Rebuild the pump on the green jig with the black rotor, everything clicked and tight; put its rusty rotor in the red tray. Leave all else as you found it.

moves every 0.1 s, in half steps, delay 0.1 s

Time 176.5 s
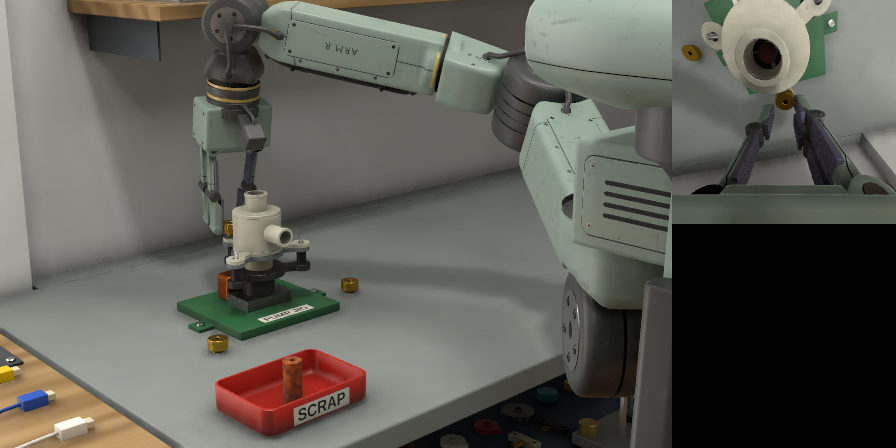C516 R463586561490598515410497457025e555547530

R512508450479500489500
R527508448477500489500
R524504471484500493500
R509500511501500502500
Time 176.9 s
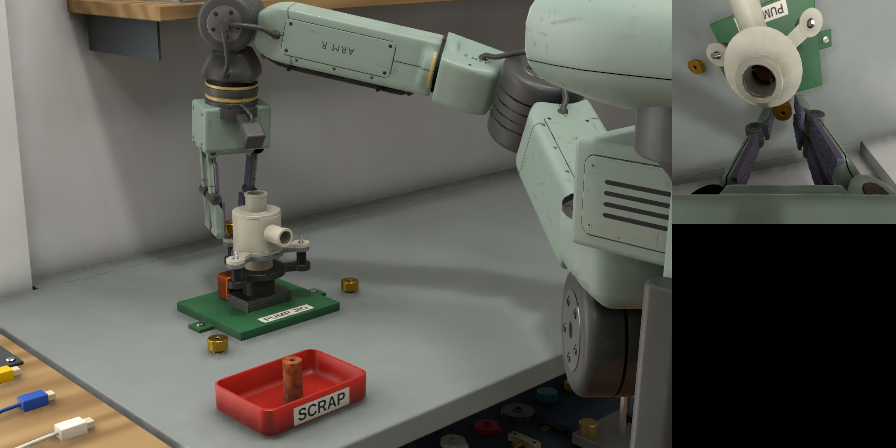C516 R465586555494600507409498458025e554547530

R488494550520500509500
R477492554523502511500
R478492533517502508500
R492498491499500498500
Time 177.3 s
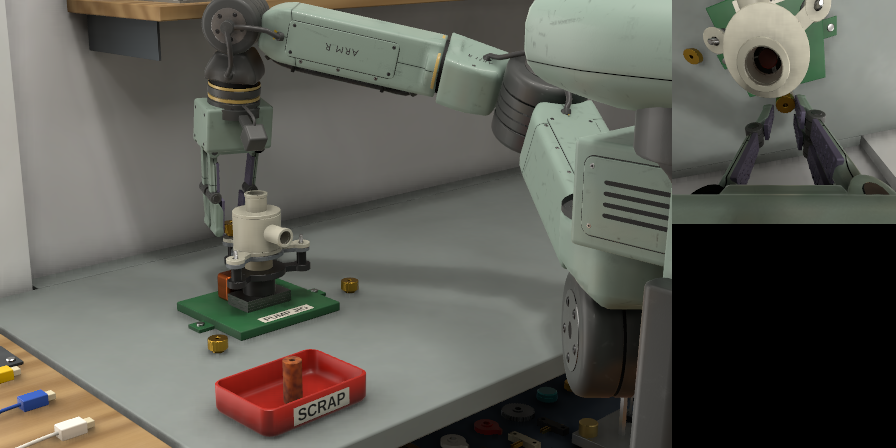C516 R463586560490599514410497457025e554547530

R511506453480498491500
R525508449477500489500
R524508471484500493500
R509500511503500501500
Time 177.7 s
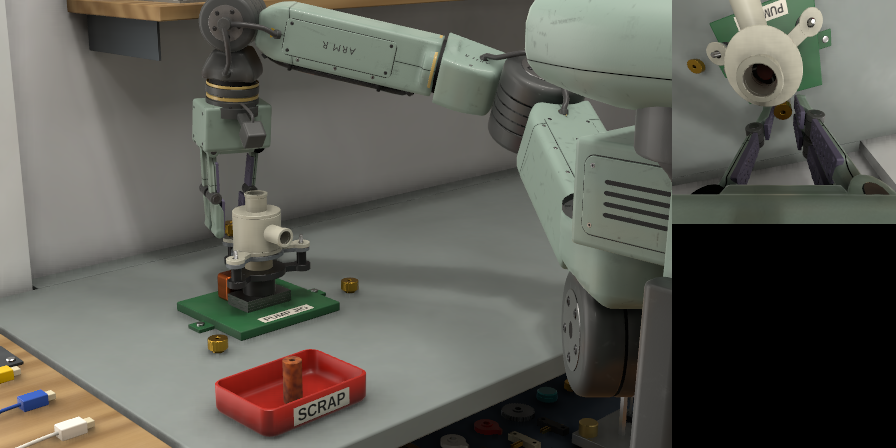C516 R465586555494600507409497458025e554548530

R488494550520500509500
R478492556525502510500
R475494532516502507500
R492498491497500499500
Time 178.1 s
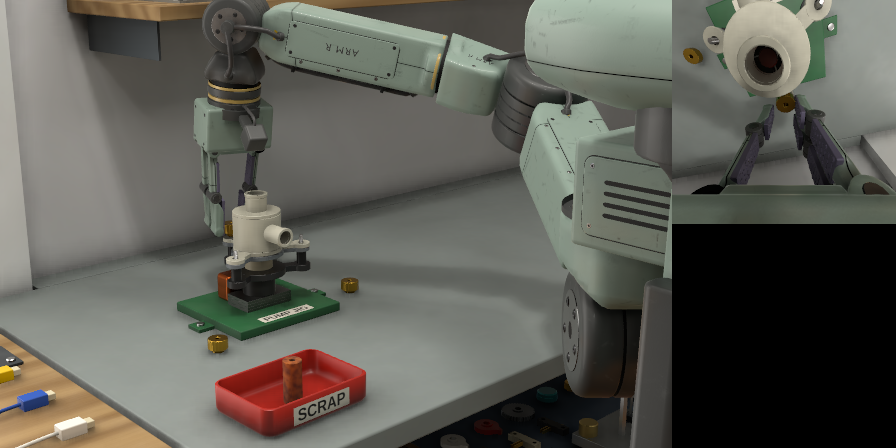C516 R463586560490598515410497457025e554548530

R511506453480498491500
R525508449477500489500
R525506473
R511500510501500502500
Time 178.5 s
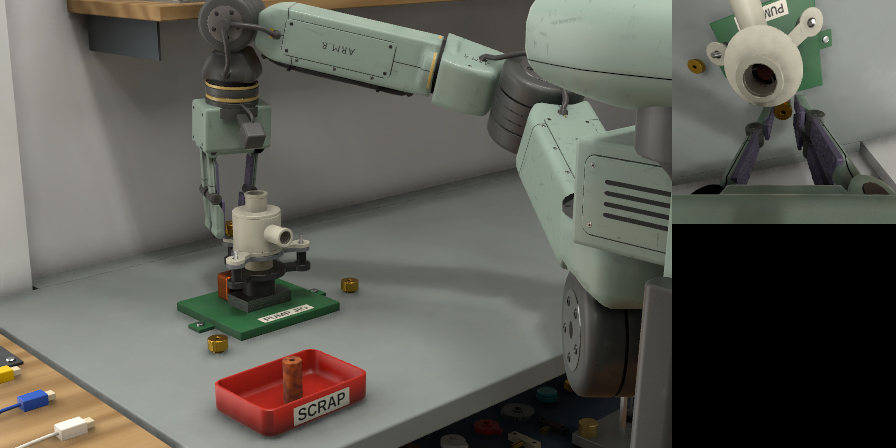C516 R465586555494600507409498458025e553548530

R488494550521500511500
R475492555525502510500
R477494531516502507500
R489498490497500499500
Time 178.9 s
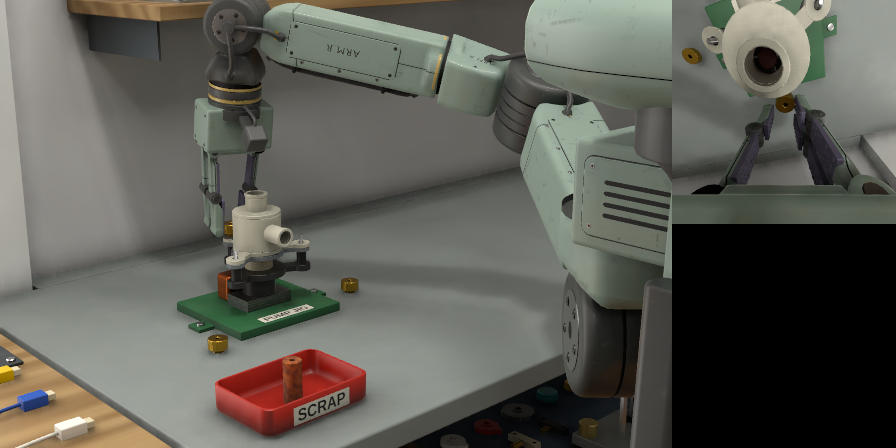C516 R463586560490598515410497457025e555548530

R511506453480498491500
R525508449477500489500
R527506472
R509500511503500501500
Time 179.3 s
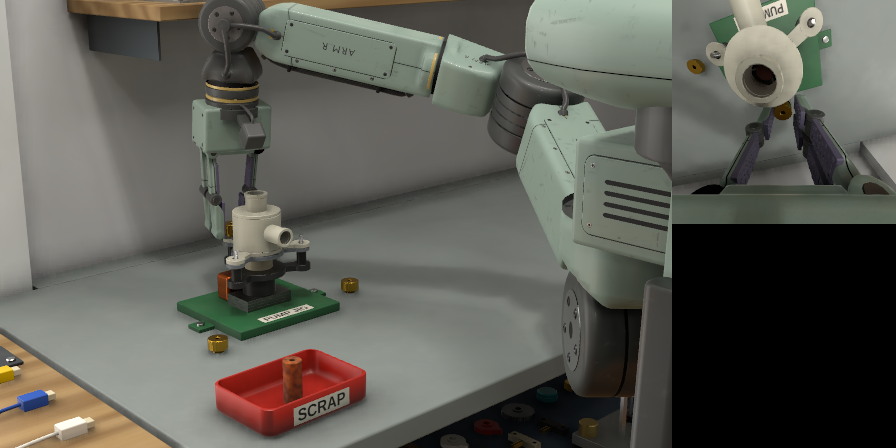C516 R465587555494600507409497458025e554548530

R488494550520500509500
R478492556523500511500
R477492531516502507500
R492498491499502498500
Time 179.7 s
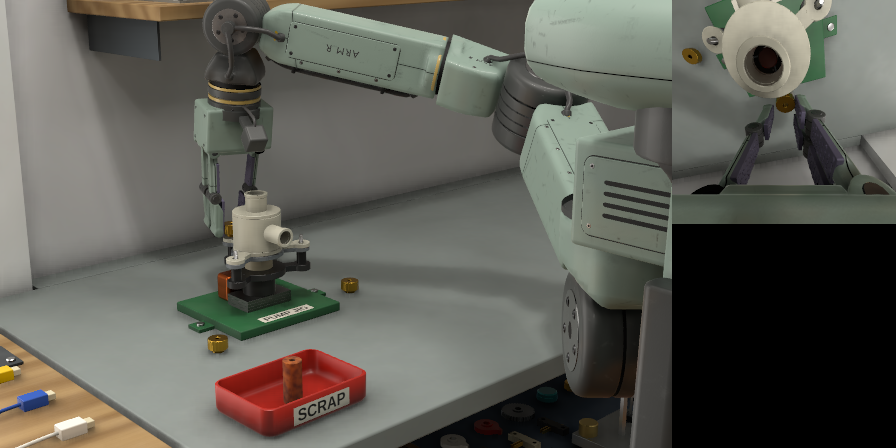C516 R463586561489598515410497457025e554548530

R510506452480500491500
R526508451477498489500
R525506473484498493500
R509500511503500501500
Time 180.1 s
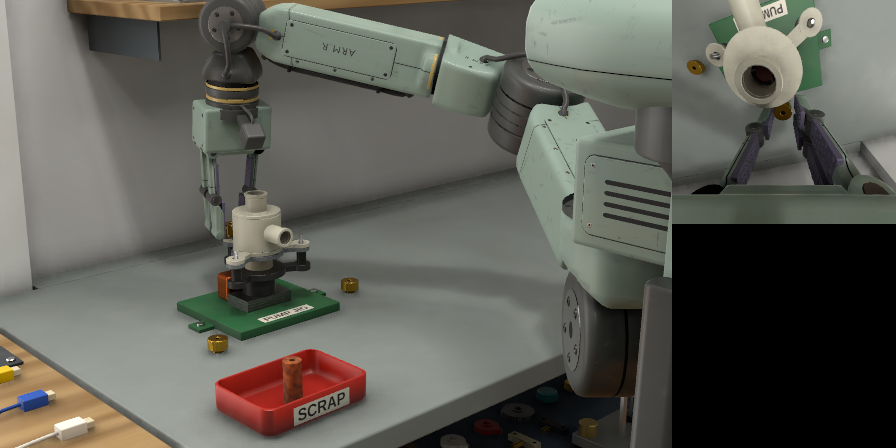C516 R466587554495600505409498458025e554548530

R487494548521502511500
R478492556523502511500
R477494531514500508500
R490498492499500498500
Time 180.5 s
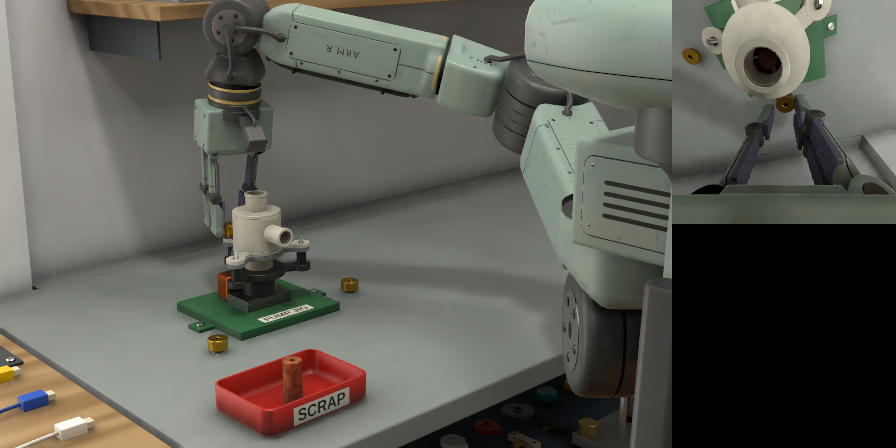C516 R463586561490598516409497458025e554548530

R510506452482500490500
R525508449477500489500
R525506473
R509500511501500502500
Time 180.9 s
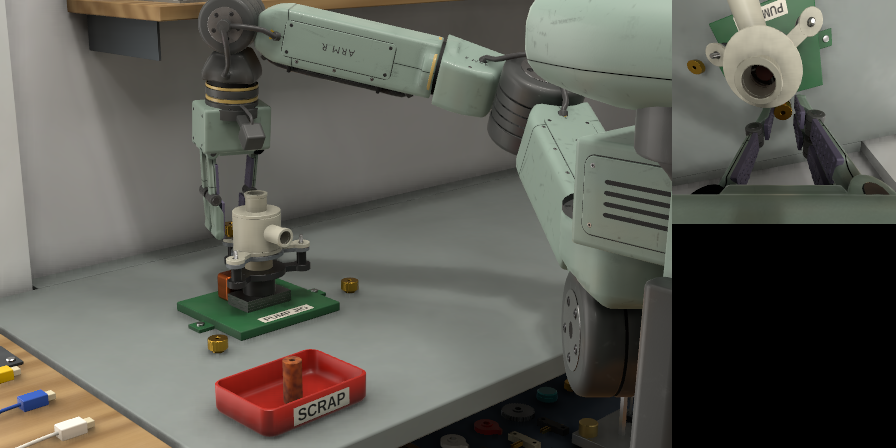C516 R466587554495600505409497458025e554549530

R487494548520500509500
R477492554525500510500
R476494529
R490498492497502499500
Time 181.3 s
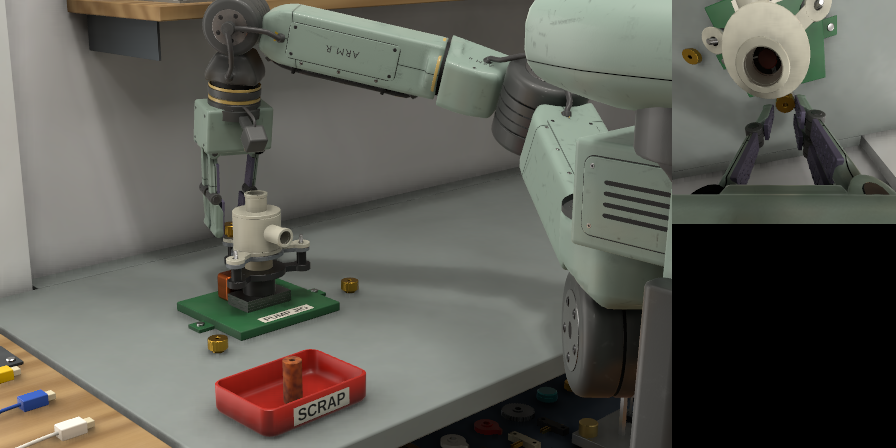C516 R463586561490598516410498457025e554548530

R511506453480500491500
R526508451478500490500
R525506473484498493500
R514502496496500498500
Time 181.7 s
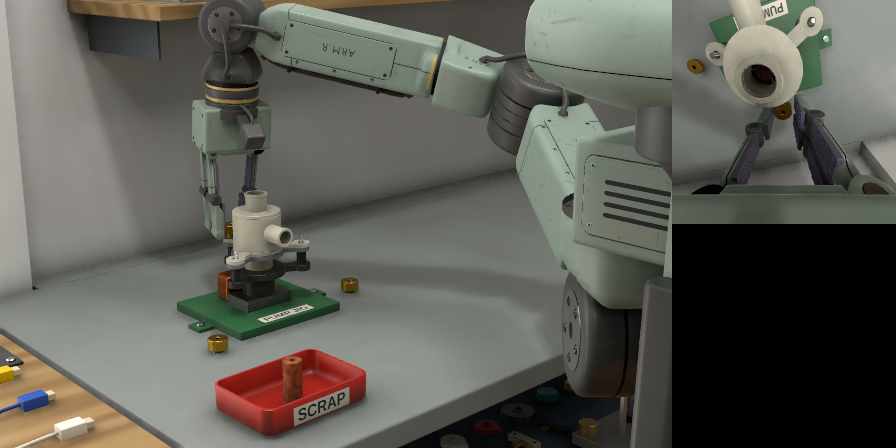C516 R465587555494600507409497458025e554548530

R499500510504500502500
R493500511
R494500509503500501500
hold
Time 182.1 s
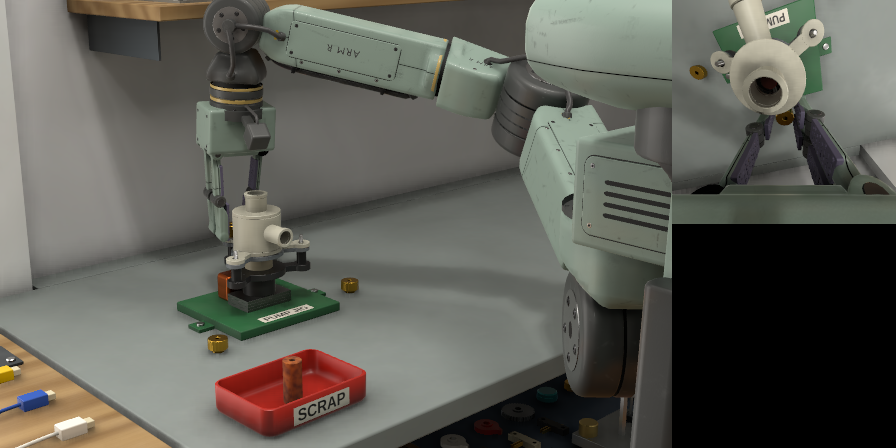C516 R466587555494600506410497458025e555549530

hold
hold
R492496526512500504500
R486492546521502511500
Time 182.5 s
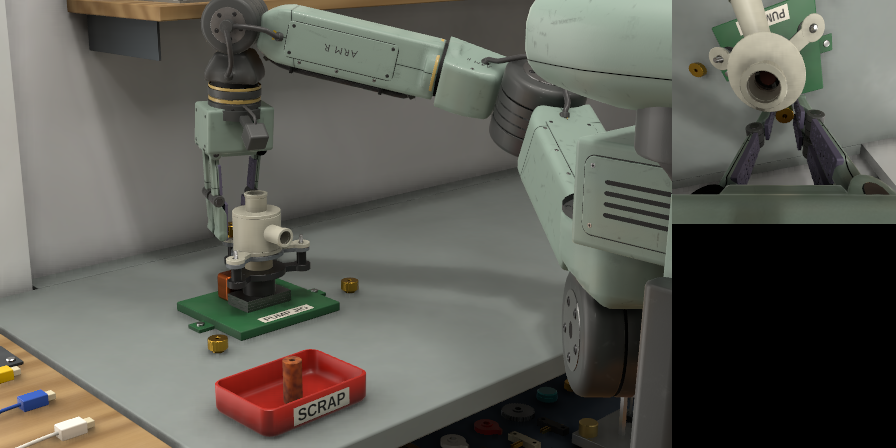C516 R465587556494600507410497458025e554549530

R483494534517502508500
R487498506507500503500
R502504468487498494500
R520508445475500490500
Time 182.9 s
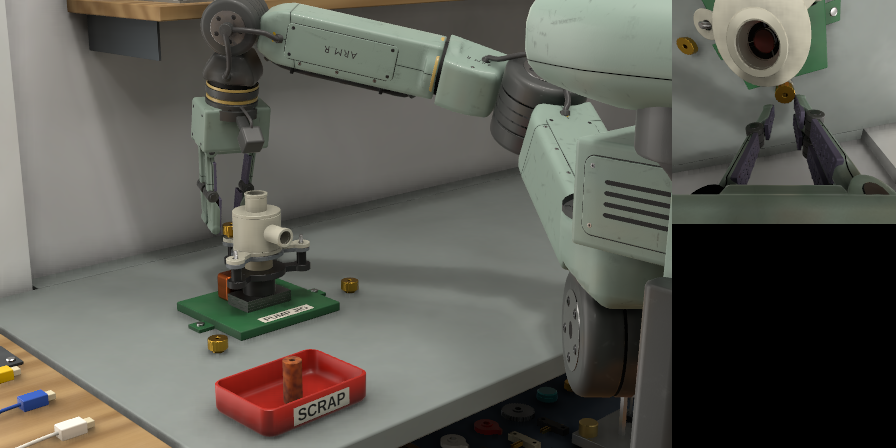C516 R462586561489598517409497458025e554548530

R527506460480500491500
R519502488
R500496531512500504500
R482492558523502511500
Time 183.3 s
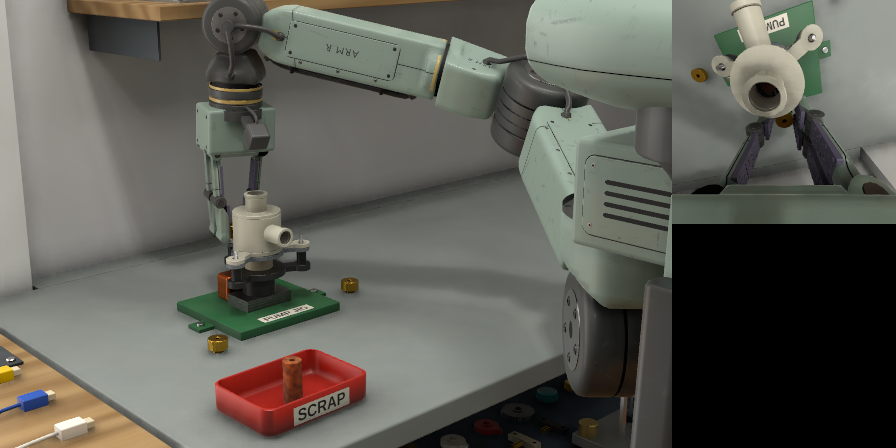C516 R466587554495600505410497457025e555549530

R476492545521502511500
R481496514509502504500
R500504469490500495500
R519508444475498487500
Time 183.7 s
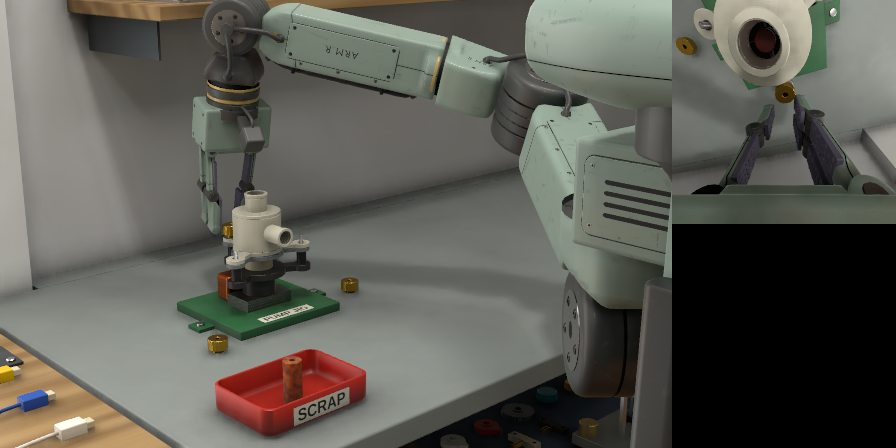C516 R462586561489598516409497458025e554548530

R528506462479498489500
R519504488493500497500
R501498532511502507500
R481492556523500511500
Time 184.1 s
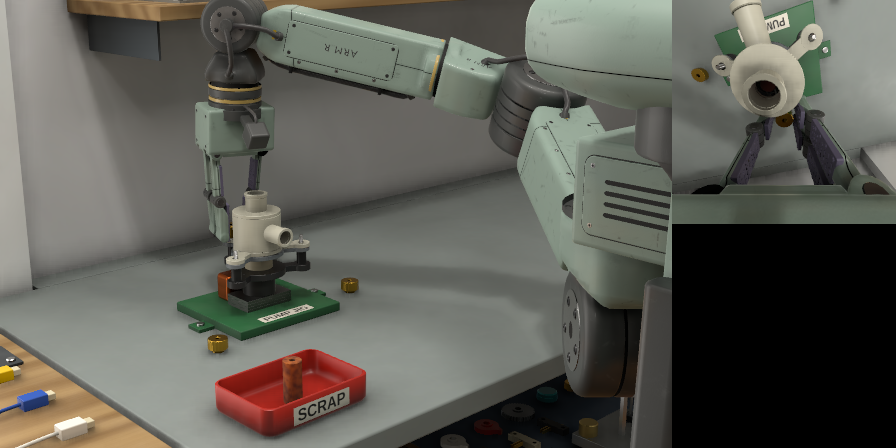C516 R466587554495600505409498458025e554549530

R474492546521500508500
R482498516508502502500
R501504471490502495500
R520508445477500489500
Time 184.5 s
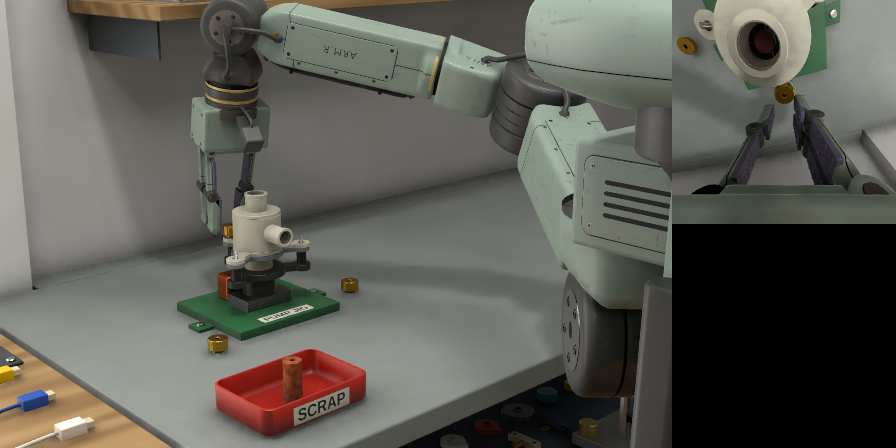C516 R462586561490598516409498458025e554548530

R527506460480498491500
R520502487492498498500
R498496532513500506500
R481492556525502510500e503484493
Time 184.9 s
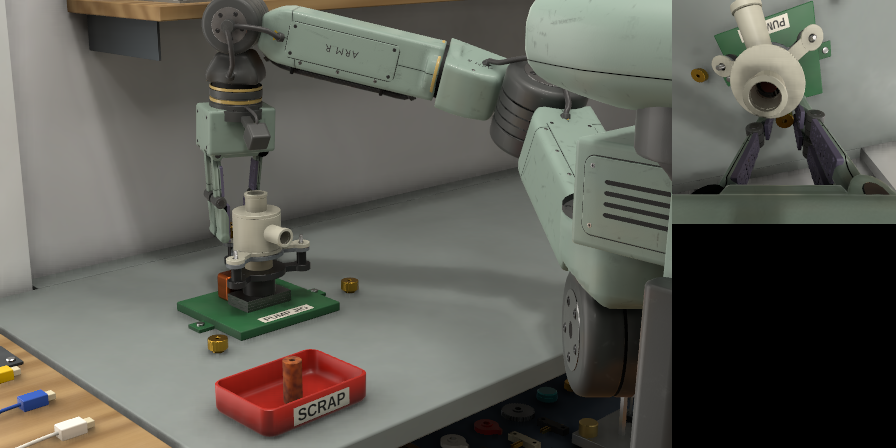C516 R466587554494600505410497457025e555549530

R476494545520502509500e494488494
R482498516509502504500
R501504483493500497500
R519506462483500492500
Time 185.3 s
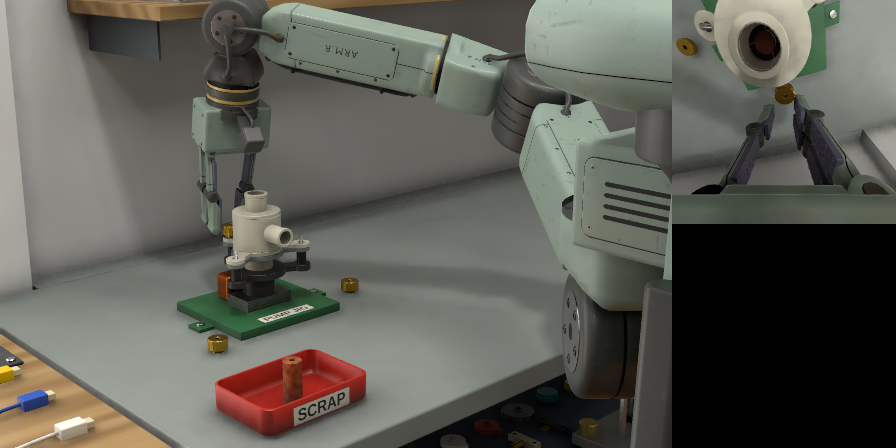C516 R462586561489598516409497458025e554548530

R522504470484500493500
R510502486492500495500
R501500497
R499500498500500500475
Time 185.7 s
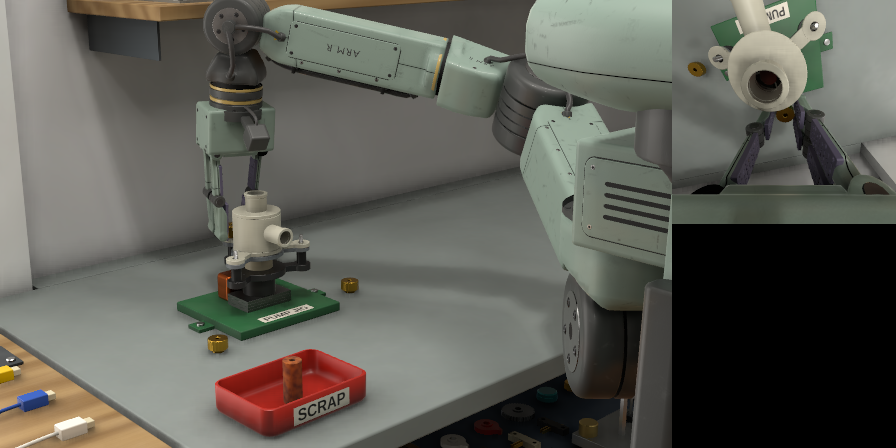C516 R465587556493600507409497458025e555548530

hold
R500500500500500500500
hold
hold
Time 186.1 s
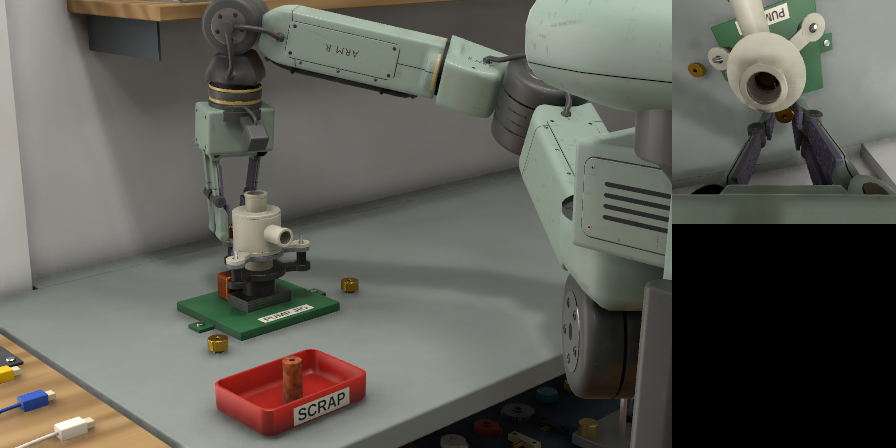C516 R465587556494600507409497458021e554548530

hold
R500500500500502500500
R500500500499516503500
R500500500498530504500
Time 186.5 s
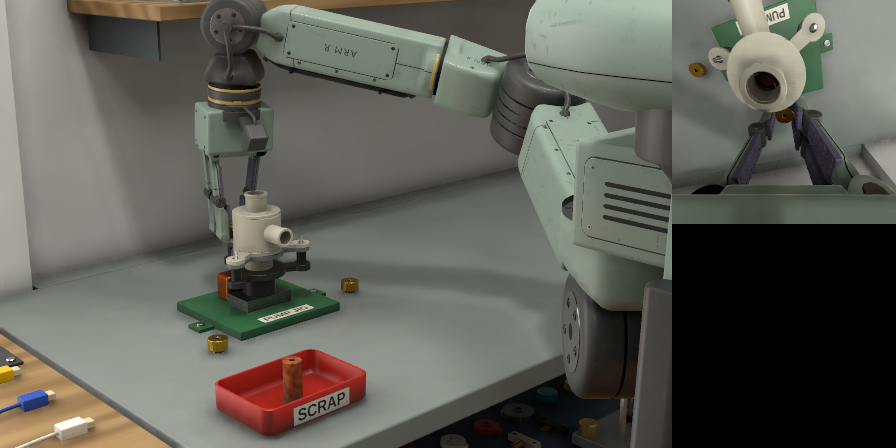C516 R465587556494600507409498458020e554548530

R500500500498536504500
R500500500497532502500
R500500500498520504500
hold
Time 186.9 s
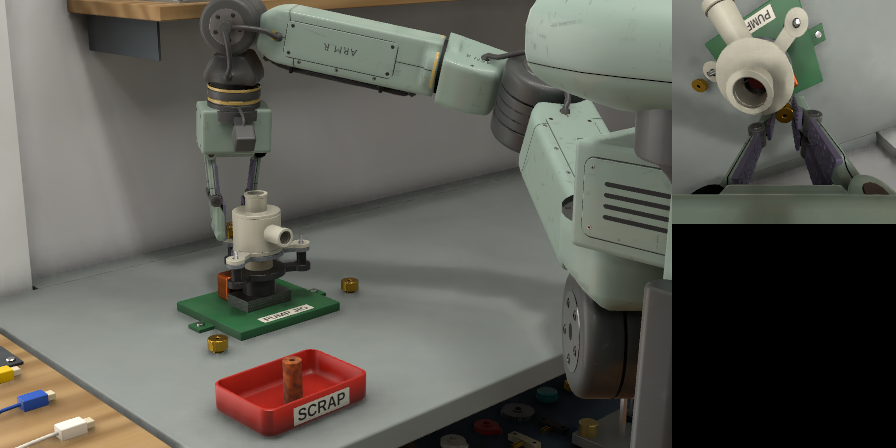C516 R465587556494600508403496477020e554547529

hold
R500500500498502501510
R500500500498502501509
hold
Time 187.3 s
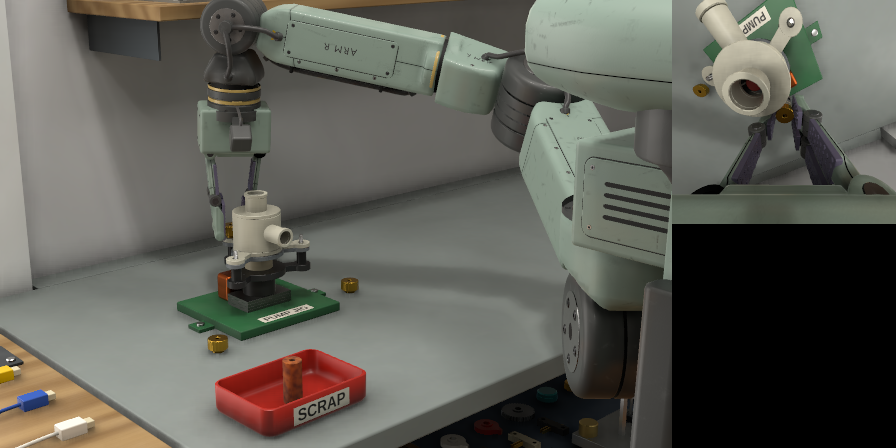C516 R465587556494600507402496480021e554547529

R500500500501500502500
R500496500
R500478500
R500456500
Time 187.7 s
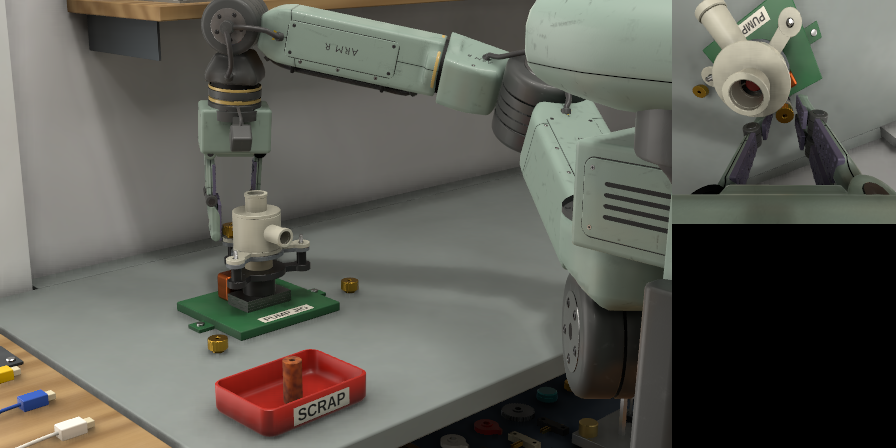C516 R465587556494600507402495481029e554547529

R500442500
R500440500503500501500
R500446496509500506500
R501452490512502512500
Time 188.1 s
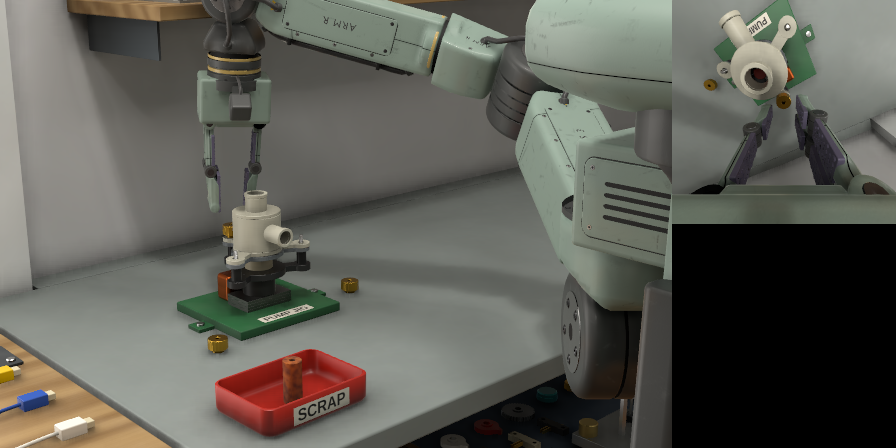C516 R465577556493599508402495481029e553543527

R503460482509504511500
R502468473503506505500e510490496
R499480468497508499500e494502501
R497492469492508495500e482508504
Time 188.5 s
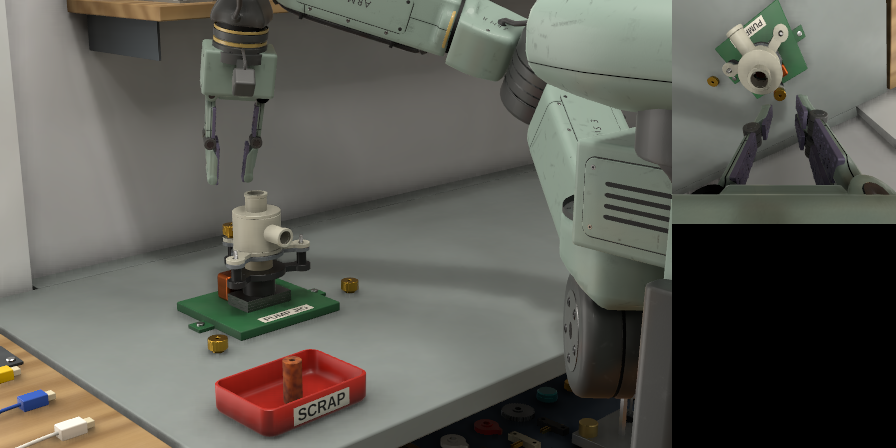C516 R466568552487598514402490483029e556539526

R497498469489508490500e472506501
R497500464485508488500e470500497
R498502459488508491500
R499506456492510495500
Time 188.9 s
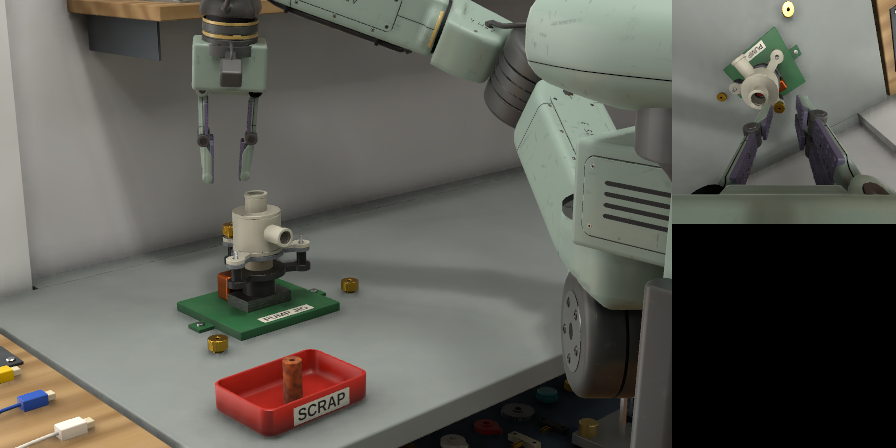C516 R465567545493599508401494489029e552540526

R500524451495512496500
R498546443496514498500
R500572434496516498500
R499586430496516498500
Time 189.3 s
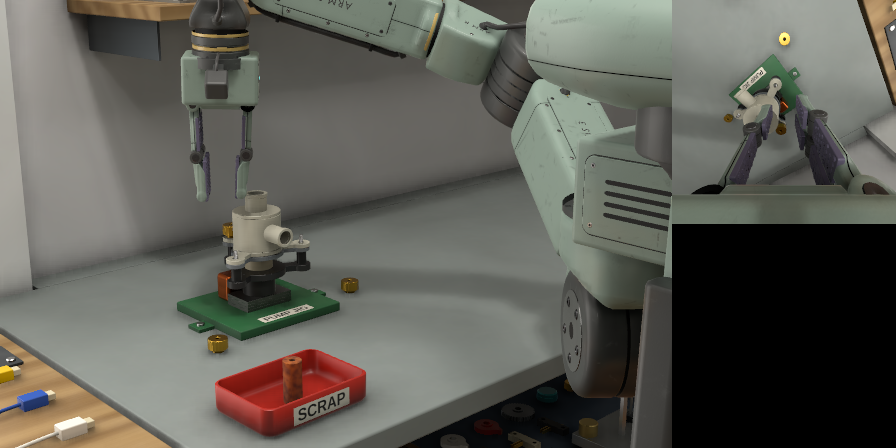C516 R465572535497600504400497497029e552540526

R500592427493516497500
R497588431493516497500
R500578443496512498500
R500562458497508499500
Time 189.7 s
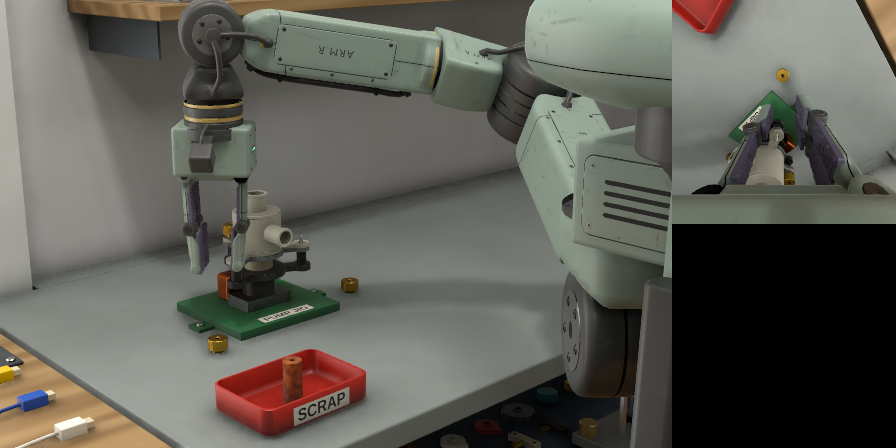C516 R465592519500600501401499510029e553547529

R500544477497506499500
R499532487
R500522496
R501514497
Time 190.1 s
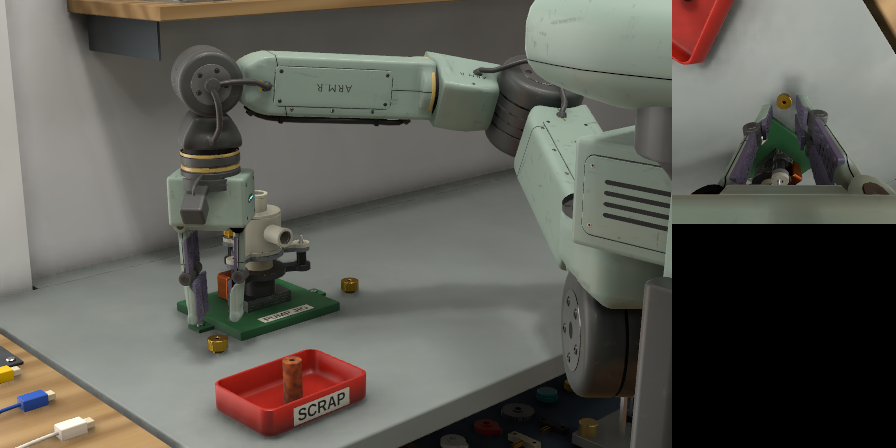C516 R465601514500600500401500514029e553549530

R500508500
R499504498
R500502500
hold
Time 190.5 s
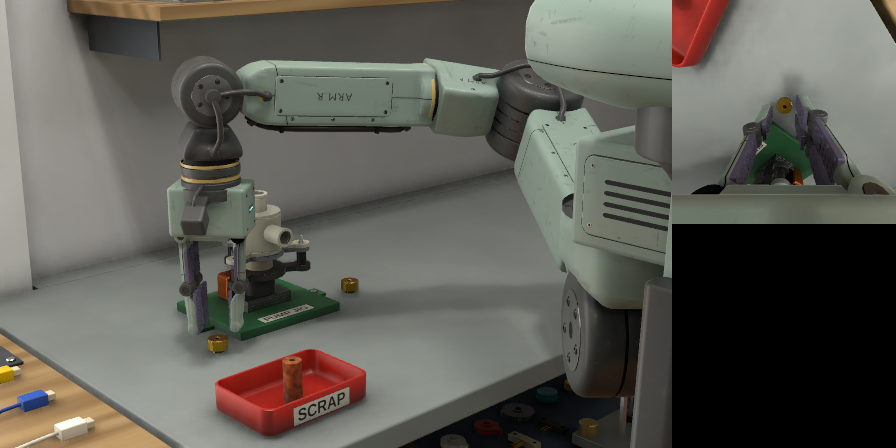C516 R464602514500600500401500514029e553550531

hold
R500512500
R499522498
R500524500
